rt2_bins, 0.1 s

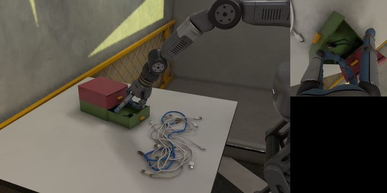R 617 -8 67, 48 -12 -87, 81 -32 49, 0, tips 0 -5 111, 83 0 119, 0 6 111, -76 0 122. Camera 197 925 579, 33 -84 -42, -93 -37 0

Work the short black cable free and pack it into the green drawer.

0 130 127 128 128 128 128 255 128 128 128 128 128 128 128 128 128 128 128 128
